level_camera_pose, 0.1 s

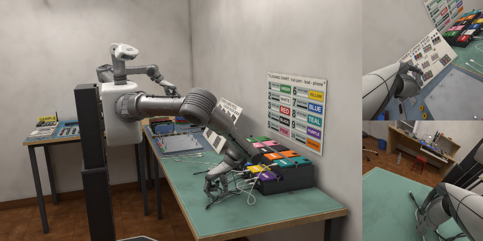R 116 613 1123, 2 99 -14, -100 2 2, 7, tips 17 34 123, 18 67 124, 7 47 79, -11 43 71. L -87 350 1951, 0 100 0, -100 0 -1, 0, tips 27 -86 102, 31 -119 131, 6 -43 70, -10 -41 63. Base. Camera 633, -1 24 97, 100 5 0
R529653531502599486400502502007t500500500i500500500m500500500r500500500 L478588738500600500400500499000t500500500i500500500m500500500r500500500 B500500500

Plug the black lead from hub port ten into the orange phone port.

R534653536502599486400502503007i500499500m500500501r500500501 Lt500501501m501500499
